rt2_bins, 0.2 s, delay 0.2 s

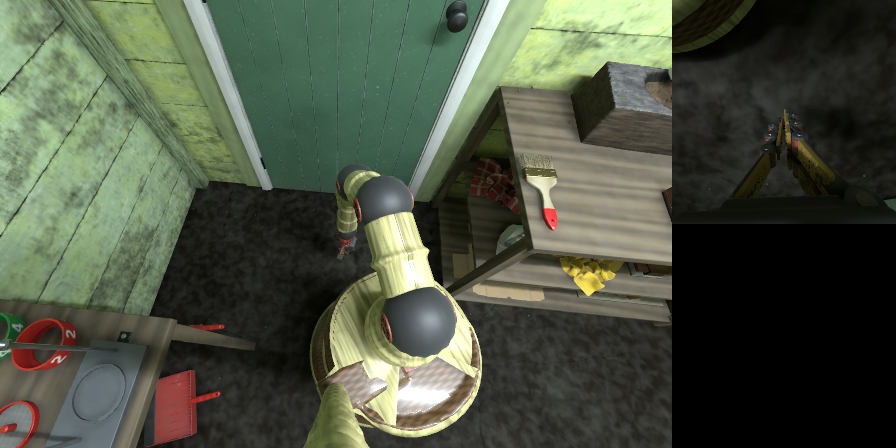R 458 -84 132, 1 0 -100, 66 75 0, 2. Base. Head -25 64. Camera 34 164 1482, 39 -19 -90, -42 -91 0

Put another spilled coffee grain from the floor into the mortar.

0 127 120 172 128 128 136 243 128 128 128 128 128
